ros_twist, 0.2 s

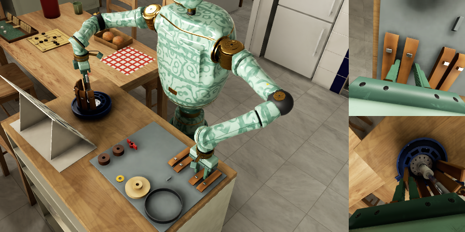R 442 -319 136, 0 0 -100, 37 93 0, 11. L 376 408 22, 0 0 -100, 1 -100 0, 37. Base. Camera 1035 870 1033, -54 -52 -66, -71 70 4

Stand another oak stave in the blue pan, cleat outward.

right_twist: {linear: {x: 0.000, y: 0.000, z: 0.000}, angular: {x: -0.01, y: 0.01, z: 0.00}}
right_gripper: {position: 0.021}
left_twist: {linear: {x: 0.001, y: 0.000, z: -0.002}, angular: {x: 0.00, y: 0.00, z: 0.00}}
left_gripper: {position: 0.005}
cmd_vel: {linear: {x: 0.000, y: 0.000}, angular: {z: 0.00}}
